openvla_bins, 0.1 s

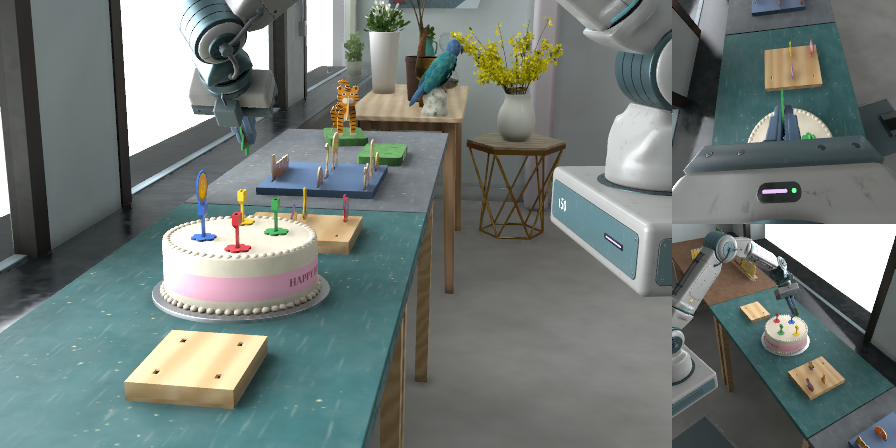R -129 -130 1284, 10 50 86, 99 6 -15, 2. Camera 429, 0 -97 -26

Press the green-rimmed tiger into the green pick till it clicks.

128 130 121 128 128 128 0
